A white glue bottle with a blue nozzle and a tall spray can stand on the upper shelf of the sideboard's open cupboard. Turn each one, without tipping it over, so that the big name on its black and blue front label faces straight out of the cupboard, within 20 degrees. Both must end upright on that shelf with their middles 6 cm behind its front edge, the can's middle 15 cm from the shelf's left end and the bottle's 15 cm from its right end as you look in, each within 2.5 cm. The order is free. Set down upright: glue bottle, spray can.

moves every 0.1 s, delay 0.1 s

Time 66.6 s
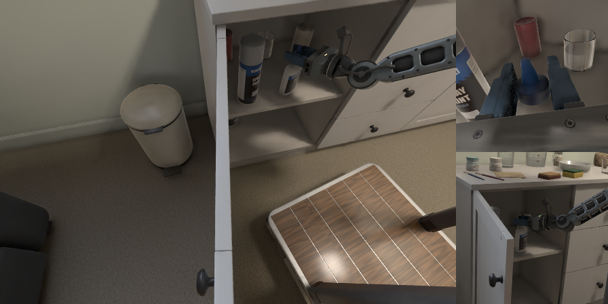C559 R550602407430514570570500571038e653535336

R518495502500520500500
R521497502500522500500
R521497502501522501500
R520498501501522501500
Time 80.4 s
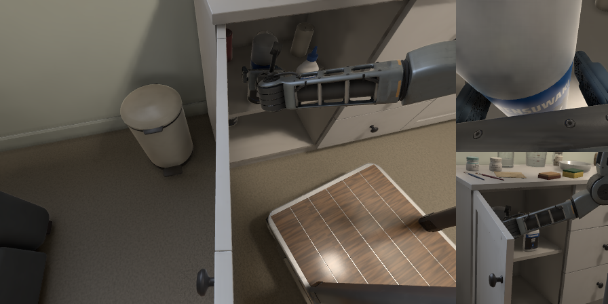C559 R526615399497541591600500503094e603547322

R501489466501500500500
R502487456502500500500
R502487451504500500500
R502488453504500500500
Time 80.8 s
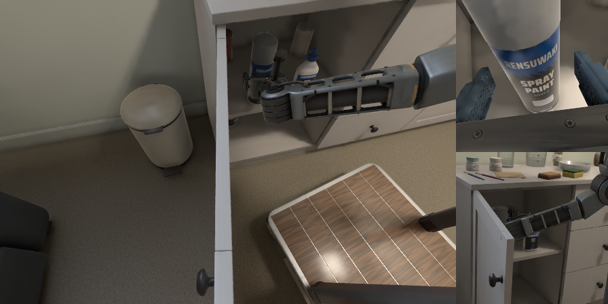C559 R527611385497540592600500503094e608547321

R501489459504500500500
R502492471
R501495482502501500500
R501497492
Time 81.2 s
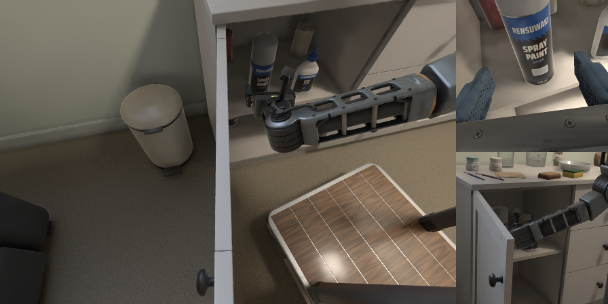C559 R527607368497535594600500504094e610547320

R500498497
hold
hold
hold
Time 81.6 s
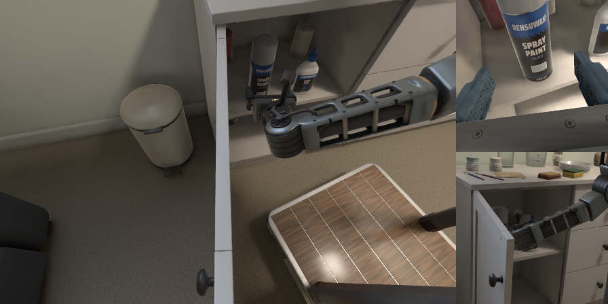C559 R527607366497534594600500503094e609547320

hold
hold
hold
hold
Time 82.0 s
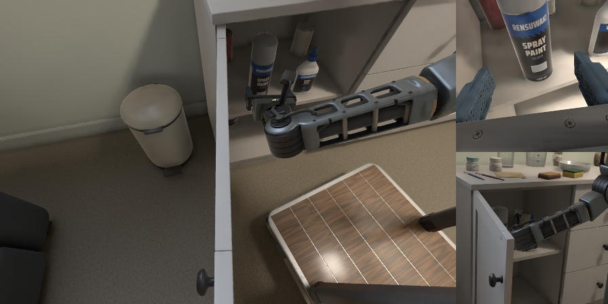C559 R527607366497534594600500503094e609547320

hold
hold
hold
hold
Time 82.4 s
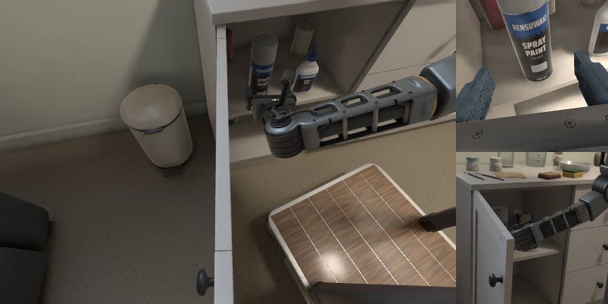C559 R527607366497534594600500503094e609547320

done
